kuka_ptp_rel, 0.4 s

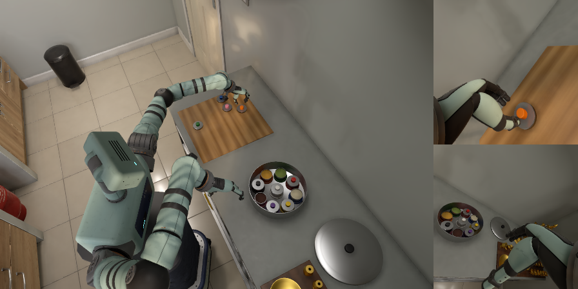R joints 144 46 -88 109 -110 97 -117, 404 21 368, 0 0 -100, 100 0 0, 81, tips 13 -10 103, 18 89 104, 3 90 105. L joints -1 81 10 70 99 -59 12, 424 694 71, 0 0 -100, -94 -33 0, 34, tips 13 -16 105, 18 -63 105, 3 -63 106. Torso joints 228. Base. Camera 489 -365 1232, -12 55 -82, 99 8 -9

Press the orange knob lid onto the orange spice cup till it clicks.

L: PTP_REL {A1 2.20, A2 -3.14, A3 -2.57, A4 -1.66, A5 -2.74, A6 2.26, A7 -1.86}
L: GRIP(26.8)
L: SET_thumb({thumb_x 0.0, thumb_y -6.2, thumb_z -1.0})
L: SET_index({index_x -0.6, index_y 2.4, index_z 0.5})
L: SET_middle({middle_x 0.0, middle_y 2.1, middle_z -1.0})
